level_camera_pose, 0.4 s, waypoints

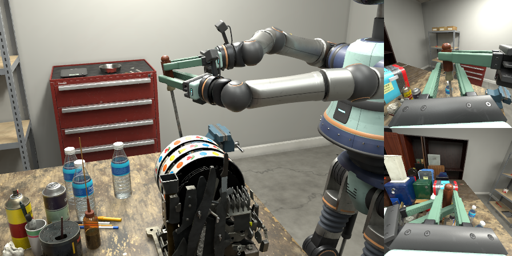R -69 210 1017, -98 9 -20, -19 4 98, 23. L -64 238 1013, -69 -4 73, 73 -10 68, 34. Camera 1540, -1 35 94, 100 2 0
R483552504402509480481504598023 L484559503431496573573490568034

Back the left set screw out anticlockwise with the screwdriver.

R483554504404510475475504597000 L484559503432496573573489568001
